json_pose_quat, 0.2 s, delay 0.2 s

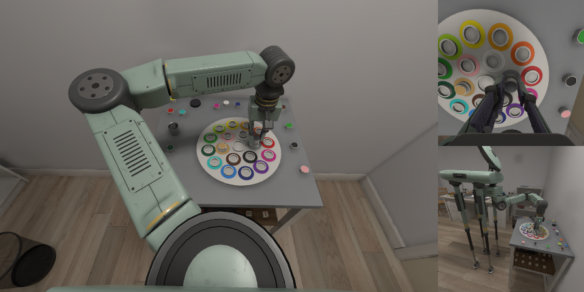R 626 -120 859, 0 0 -100, 0 -100 0, 24. Base. Head 1 53. Camera 230 1 1325, 60 1 -80, 2 -100 0
{"arm": {"position": [0.626, -0.120, 0.859], "rotation": [0.001, -1.000, 0.002, 0.001], "gripper": 0.024}, "base": [0.000, 0.000, 0.000], "head": [0.016, 0.925]}

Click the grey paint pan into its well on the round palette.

{"arm": {"position": [0.626, -0.119, 0.857], "rotation": [0.000, -1.000, 0.002, 0.000], "gripper": 0.000}, "head": [0.014, 0.924]}
